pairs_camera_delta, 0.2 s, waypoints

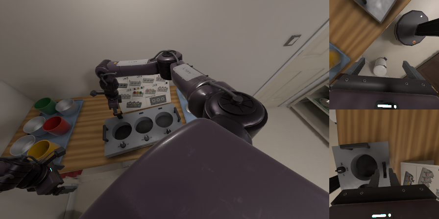R -315 1 703, -20 61 77, -29 -78 55, 26. L -415 288 463, 0 57 82, 76 53 -37, 110. Base. Head -49 55. Camera 760, 0 -57 -82

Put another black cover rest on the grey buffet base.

R: position x=+0 y=-5 z=-8 rotation rx=-0.1 ry=+0.1 rz=-0.1 | L: position x=+0 y=+0 z=+0 rotation rx=+0.0 ry=+0.0 rz=+0.0 | base forward=+0 left=+0 turn_left=+0.0
